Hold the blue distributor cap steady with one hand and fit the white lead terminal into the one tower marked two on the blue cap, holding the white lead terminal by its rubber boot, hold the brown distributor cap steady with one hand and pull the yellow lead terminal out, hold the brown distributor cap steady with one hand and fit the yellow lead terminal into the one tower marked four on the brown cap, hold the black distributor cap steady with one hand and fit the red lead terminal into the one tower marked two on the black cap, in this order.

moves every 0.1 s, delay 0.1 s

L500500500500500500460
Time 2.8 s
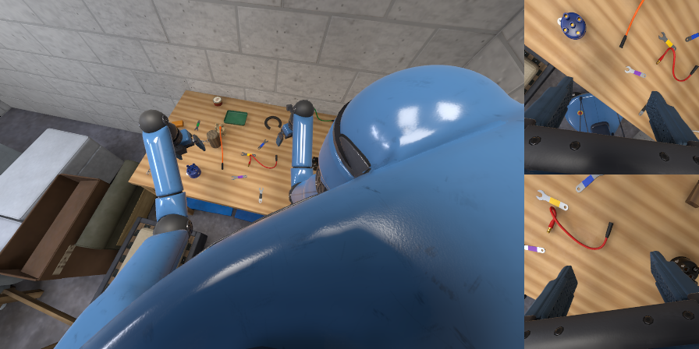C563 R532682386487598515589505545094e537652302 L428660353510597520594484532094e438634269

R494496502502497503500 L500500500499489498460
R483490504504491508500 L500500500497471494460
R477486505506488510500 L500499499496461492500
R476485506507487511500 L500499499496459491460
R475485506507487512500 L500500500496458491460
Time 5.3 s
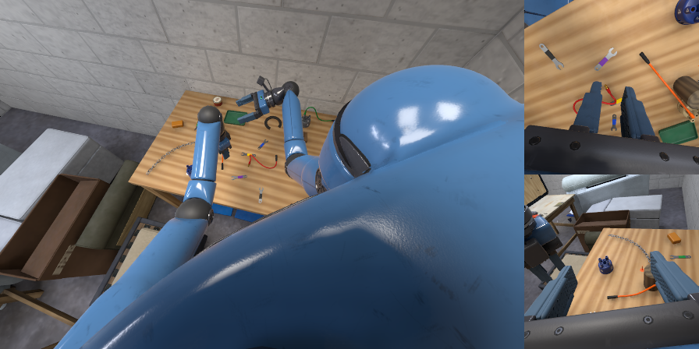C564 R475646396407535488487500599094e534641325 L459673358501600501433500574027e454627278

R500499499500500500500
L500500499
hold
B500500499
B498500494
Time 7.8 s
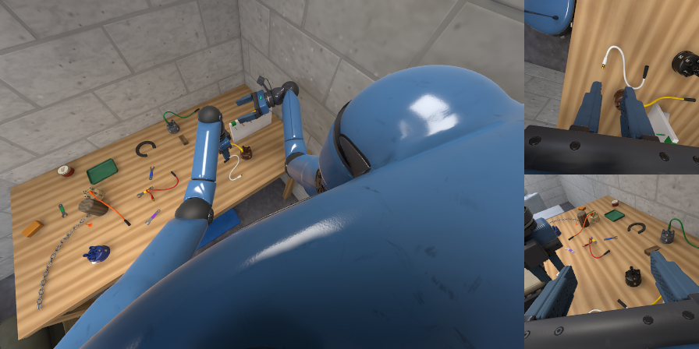C563 R474646397407534487486500599094e531641327 L459672358501600501433500574027e452627278

B497500485
hold
hold
B500500500
R500502500 L500502500
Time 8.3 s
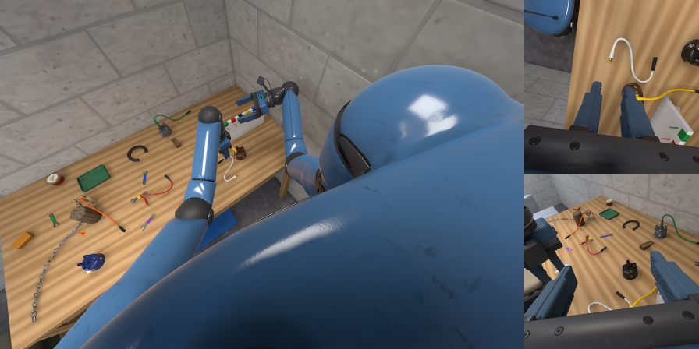C563 R474646397407534487486500599094e534641326 L459673358501600501433500574027e454627278

R501505499e500506500 L501505499e500506500
R501510499e500512500 L501510499e500512500
R501515500e500517500 L500515500e500517500
R500520500e500519500 L500520501e500519500
R499525500e500521499 L499525500e500521500
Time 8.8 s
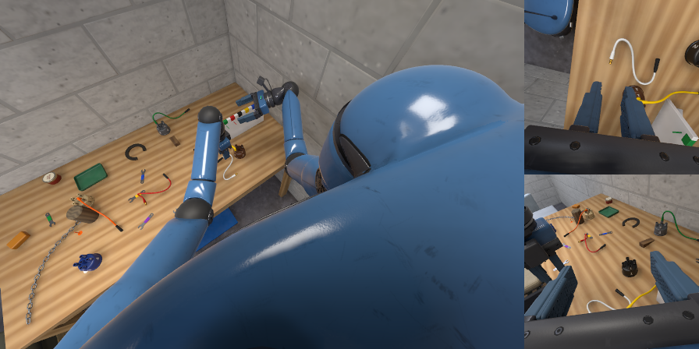C563 R474646397407534487486500599094e533641326 L459673358501600501433500574027e454627279

R499525500e500521499 L500525500e500521499
R500521500e500520500 L500522500e500520500
R501519500e500520500 L501519500e500520500
R501519500e500520500 L500519499e500521500
R500520500e500521500 L500520499e500521500
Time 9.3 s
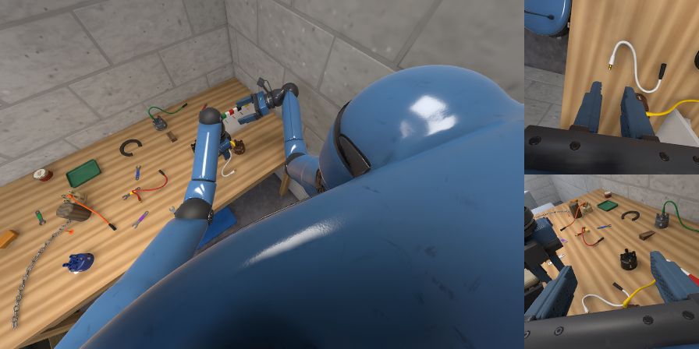C563 R474648397407534487486500599094e534641325 L459674358501600501433500574027e454627278

R500521500e500521500 L500521500e500521500
R500520500e500521500 L500520500e500520500
R500520499e500521500 L500520500e500520500
R500519499e500521500 L500519500e500520500
R500519499e500521500 L500519500e500520500
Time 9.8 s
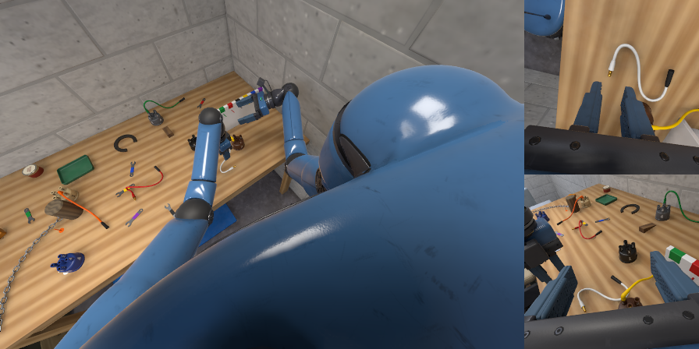C563 R475648396407534487486500599094e534640325 L459674358501600501433500574027e454626278

R500520500e500520500 L500519500e500520500
R500520500e500520500 L500520499e500520500
R500520500e500520500 L500520499e500520500
R500519500e500520500 L500519500e500520500
R500519500e500520500 L500519500e500520500
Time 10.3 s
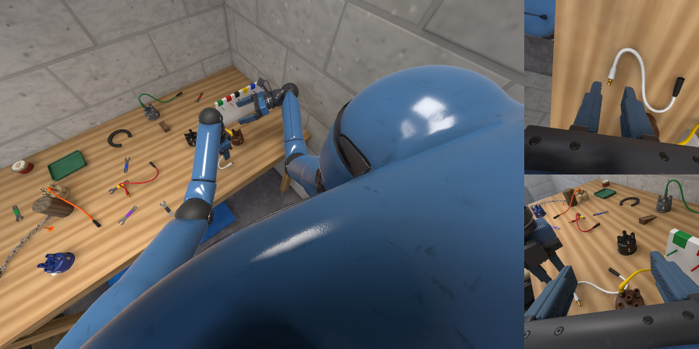C563 R475648397407534487486500599094e534640325 L459674358501600501433500574027e454626278

R500519500e500520500 L500519500e500520500
R500520499e500520500 L500520500e500520500
R500519499e500520500 L500519500e500520500
R500516500e500520501 L500516500e500520500
R500511500e500517501 L500511499e500517501
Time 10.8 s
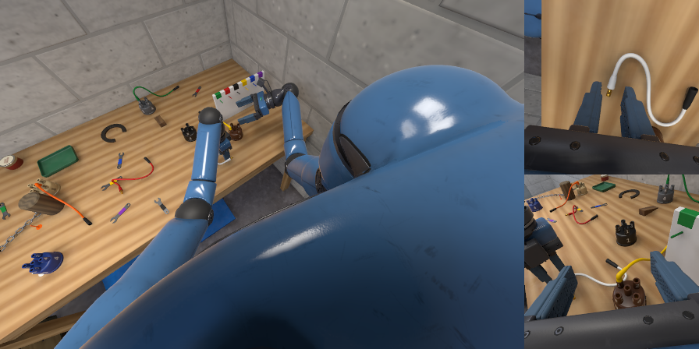C563 R474647396407534487486500599094e534640325 L459674358501600501433500574027e454626278

R500505500e500509501 L500505499e500509500
L500501500
hold
hold
hold
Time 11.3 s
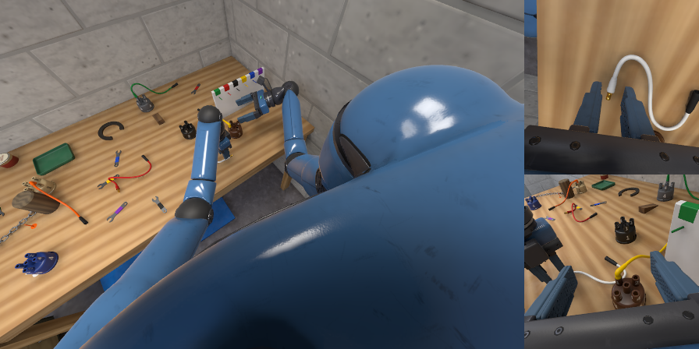C563 R474646397407534487486500599094e534641326 L459672358501600501433500574027e454626279

hold
L500513501500504501500
L500524503499508501500
L501522502499507500500
L501514501500503500500
L500512500
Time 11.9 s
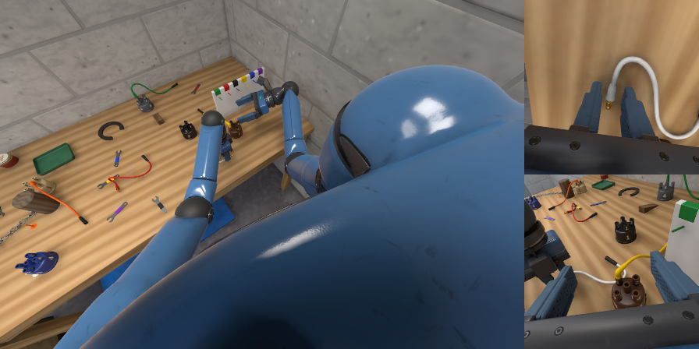C563 R474646397407534487486500599094e534641326 L459680359501600500439500580027e454626279

L500510500
L500506500
L500502500
hold
hold
L500500500500500500473
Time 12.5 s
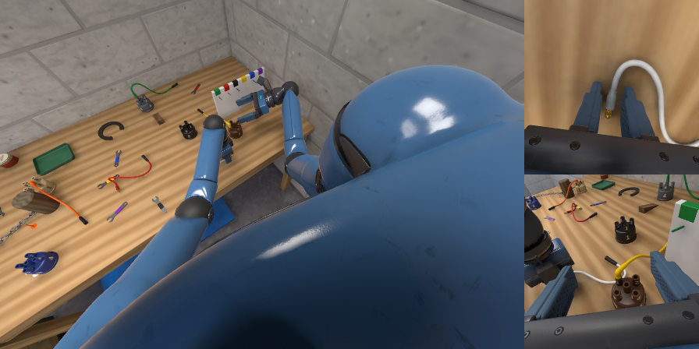C563 R474646397407534487486500599094e534641326 L459684359500600500440500580027e454626279

hold
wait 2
L500499499
hold
L500499500
L500498500
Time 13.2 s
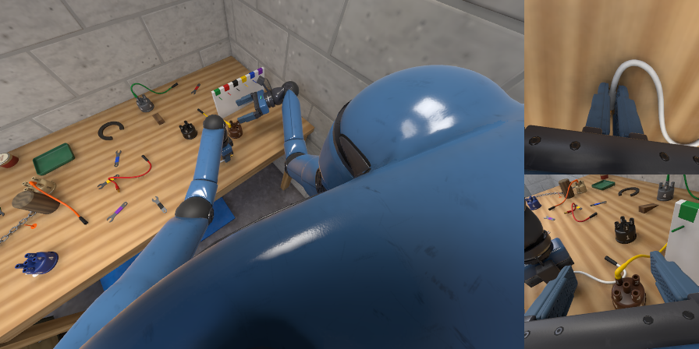C563 R474646397407534487486500599094e534641326 L459684359500600500440500580011e454626279

L500487500503499497500
L501469501507497491500
L498458498510495486500
L491455494510495485500
L486455491510495485500
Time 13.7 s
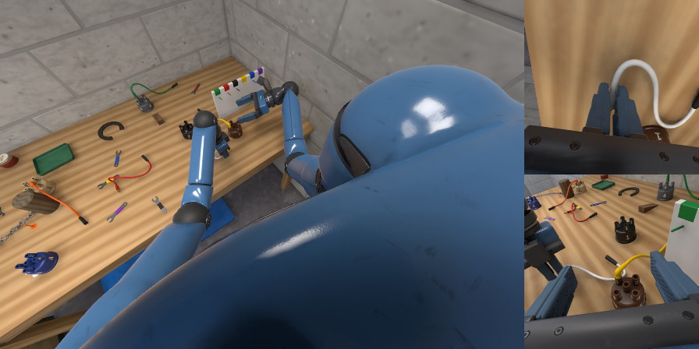C564 R474646397407534487486500599094e534641326 L459675359509599508437500578011e451630275

L484455489511494485500
L482457488511494484500
L481459487510495484500
L479462486510495485500
L476466485511495485500
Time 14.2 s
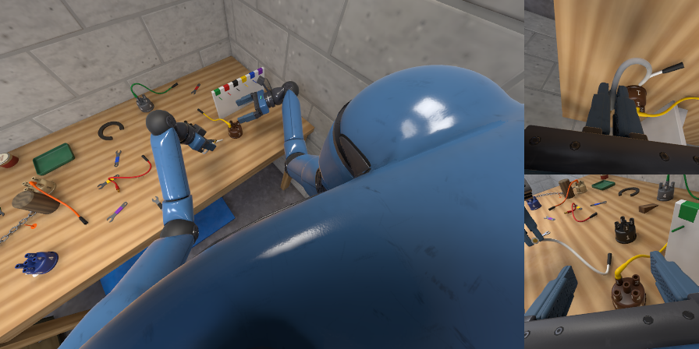C563 R474646397407534487486500599094e534641326 L450649353537587532429504570011e441637266

L474472483511495485500
L471477481511495485500
L468483479511495485500
L465488478511495485500
L472493482502488481500
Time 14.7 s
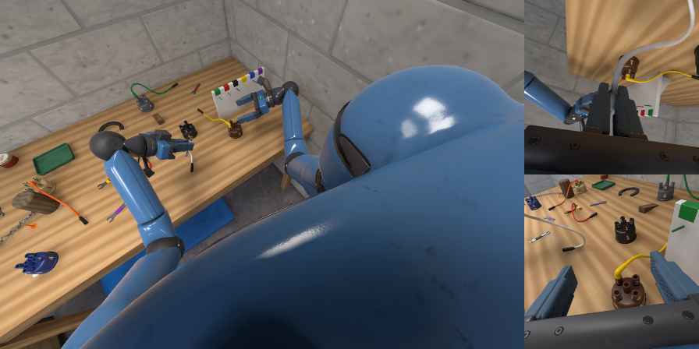C563 R474646397407534487486500599094e534641326 L437635345553568551425510565011e431643254

L487497491485478475500
L498499499473473470500
L501500501469471469500
R491500492500499500500 L501500501468471468500
R473499478500496500500 L500500500469471468500
